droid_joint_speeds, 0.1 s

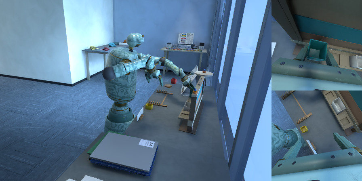R joints 87 104 -54 136 146 -90 4, 349 -330 310, 25 40 -88, 84 -54 0, 110. L joints 97 8 -97 70 65 -63 78, 704 -23 161, 67 -19 -72, -30 -95 -3, 53. Torso joints 237. Base. Camera 370 -1684 744, -12 93 -35, 99 13 2

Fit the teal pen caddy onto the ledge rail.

[0.00, 0.00, -0.01, 0.00, -0.01, 0.01, -0.01, 0.00, 0.12, -0.16, -0.23, -0.26, 0.30, 0.09, -0.27, 0.60, 0.001, 0.000, 0.000, 0.00]
